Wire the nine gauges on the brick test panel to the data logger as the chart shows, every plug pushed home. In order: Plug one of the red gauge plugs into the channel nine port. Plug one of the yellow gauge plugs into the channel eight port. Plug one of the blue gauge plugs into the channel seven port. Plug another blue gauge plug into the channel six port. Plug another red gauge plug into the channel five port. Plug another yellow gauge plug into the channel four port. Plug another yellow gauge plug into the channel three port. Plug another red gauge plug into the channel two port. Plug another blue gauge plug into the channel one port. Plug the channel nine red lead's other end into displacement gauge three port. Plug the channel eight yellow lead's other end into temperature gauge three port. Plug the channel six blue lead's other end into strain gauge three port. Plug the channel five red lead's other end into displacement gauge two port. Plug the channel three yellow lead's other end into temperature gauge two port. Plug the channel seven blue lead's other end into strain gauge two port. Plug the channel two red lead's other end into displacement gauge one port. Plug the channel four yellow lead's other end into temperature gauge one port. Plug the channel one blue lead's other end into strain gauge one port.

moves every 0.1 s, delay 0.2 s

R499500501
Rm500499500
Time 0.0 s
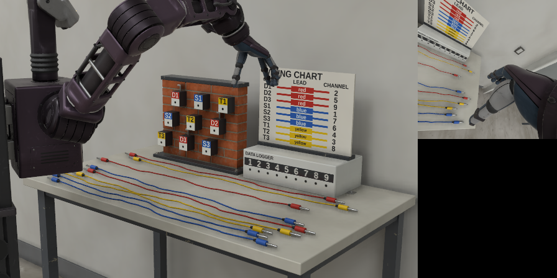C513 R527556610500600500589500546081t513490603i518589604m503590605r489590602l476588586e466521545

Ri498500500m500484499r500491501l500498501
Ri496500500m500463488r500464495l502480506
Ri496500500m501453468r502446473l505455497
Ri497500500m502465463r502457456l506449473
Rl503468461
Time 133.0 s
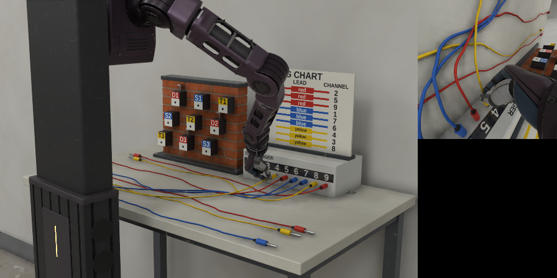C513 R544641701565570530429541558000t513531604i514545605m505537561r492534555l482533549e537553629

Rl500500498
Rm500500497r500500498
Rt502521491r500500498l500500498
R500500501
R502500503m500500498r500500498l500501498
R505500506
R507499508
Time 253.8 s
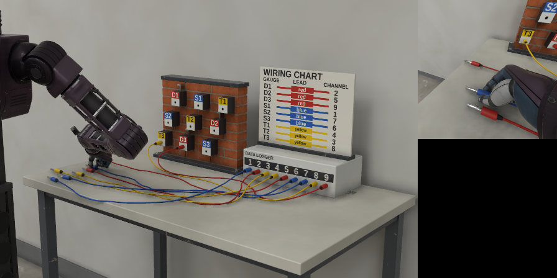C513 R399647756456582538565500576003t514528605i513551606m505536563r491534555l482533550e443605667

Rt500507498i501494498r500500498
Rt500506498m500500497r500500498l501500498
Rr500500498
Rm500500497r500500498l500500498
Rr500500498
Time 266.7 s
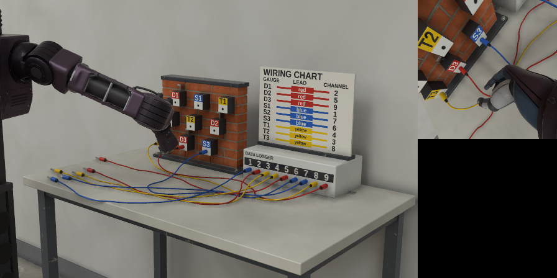C513 R457626751459546579572569498012t513522604i513556605m505537562r492534555l481534549e462582650

R441502535501478479500
R441504535501478479500
R444506534501478480500
R450509531501478480500e480510539
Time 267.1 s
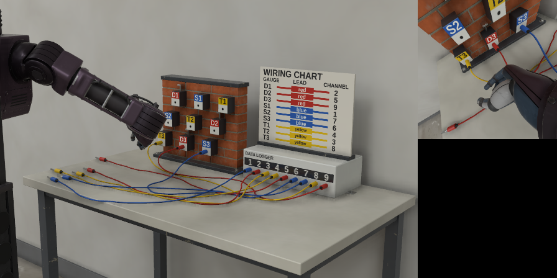C513 R434627763451557566585547522012t513522604i513556605m505537562r492534555l481534549e456591664

R458512526501478480500e483505533
R467515520501478479500e486502527
R476516514501478479500
R485515508501478479500
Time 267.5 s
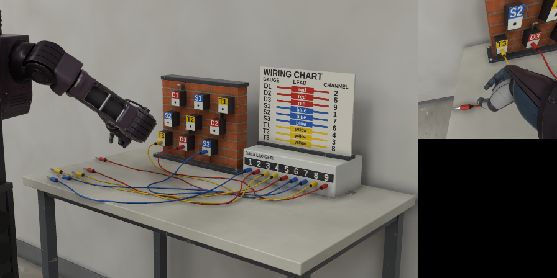C513 R415630774451569553585523548012t513522604i513556605m505537562r492534555l481534549e447595679

R493510504500483484500
R498505501500491491500
R499501500
hold
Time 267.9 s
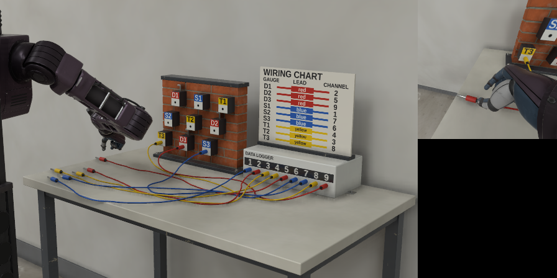C513 R408636778458581541571502570012t513522604i513556605m505537562r492534555l481534549e445595685

hold
R491508508500499500500
R483517516500498500500
R481522518500497500500
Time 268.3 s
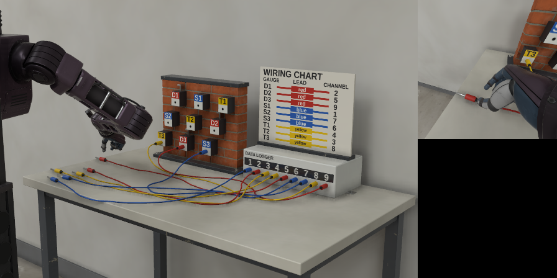C513 R408637778459582540570499572012t513522604i513556605m505537562r492534555l481534549e445595685

R487520513
R493516506500498500500
R496512502
R498507500500500500500
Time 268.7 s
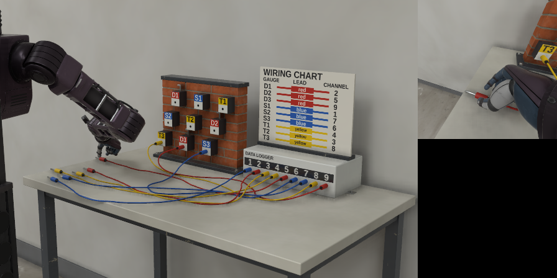C513 R403644784458582539567500574012t513522604i513556605m505537562r492534555l481534549e438598690

hold
hold
Rt499504500i500495500l501499501
hold
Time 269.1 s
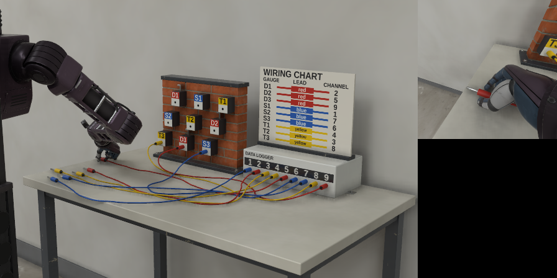C513 R402647784457582538567500574012t513522604i513556605m505537562r492534555l481534549e436600691

Rt500504500i501494500
Rt500503500i500494500
Rt500503500i500494500
Rt500501500i500497499
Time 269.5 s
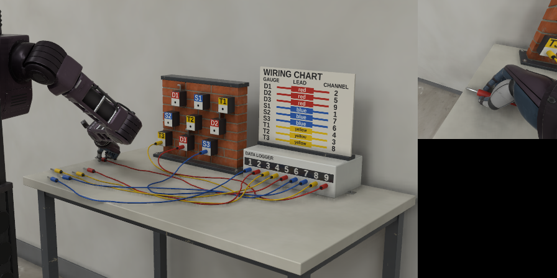C513 R402647784457582539567500574005t512526604i513551606m505537562r492534555l482533550e436600691

Rt501506498i501493497m500500499r500500499l500500499
Rt501511496i502489495m501500497r500500497l500500498
Rt501514495i502488495l501500498
Rm500500497l501500498
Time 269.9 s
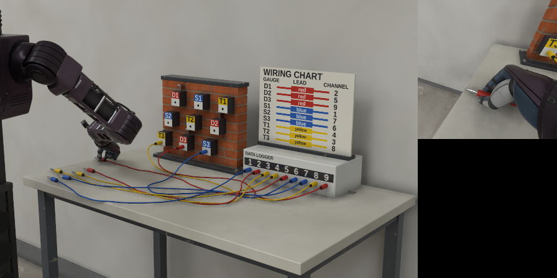C513 R402647784457582539567500574004t512526604i513548605m505537561r492534555l482533549e436600691

Rt502513496m500500497r500500498l501500498
Ri502488496r500500498l500500498
Rm500500497r500500498l500500498
hold
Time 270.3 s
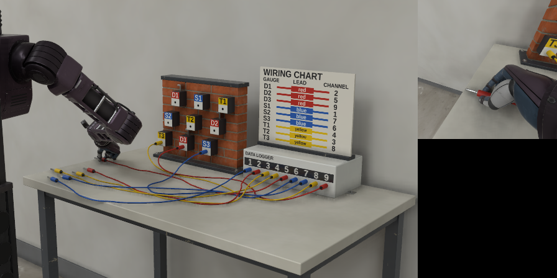C513 R402647784457582539567500574003t512527604i513548605m505537557r492534552l483533547e436600691

R499498500m500500498r500500498l500500498e502495501
R499492500m500500498l500501498e502490501
R499484499e502483500
R499476499m500500498r500501498e502478500
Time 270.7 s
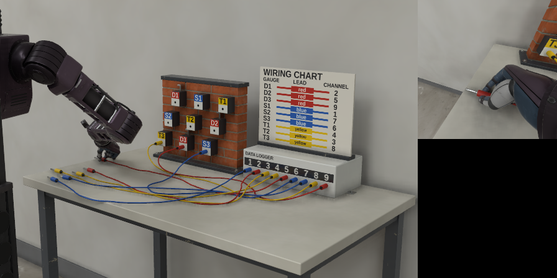C513 R402647784457582539567500574003t512527604i513548605m505537555r492534549l482533545e436599691

R499471499e502475500
R499471500e502475500
R499475500e501476500
R499477500e500477500
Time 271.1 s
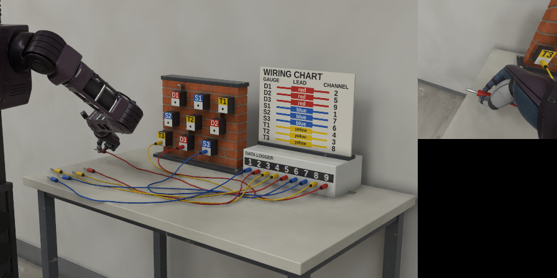C513 R402638784457582539567500574003t512527604i513548605m506537553r492535548l482534543e437592691

R499478500e500477500
R499477500r499501499l500501499e500477500
R499478500e500478500
R499482500e498480499
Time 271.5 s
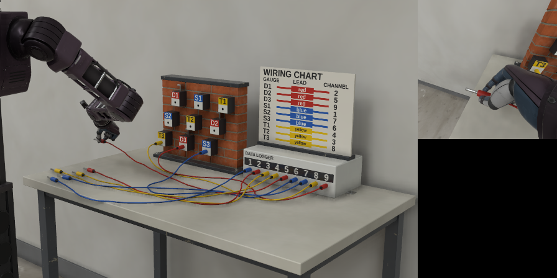C513 R402629784457582539567500574003t512527604i513548605m506537553r492535547l482534543e437583691

R499490499e498486499
hold
hold
hold
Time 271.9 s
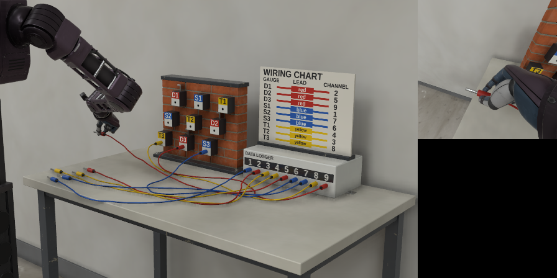C513 R402623784457582539567500574003t512527604i513548605m506537553r491536547l482535542e437575691

R499499500
hold
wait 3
R502496497500507506500
R507492493499513513500
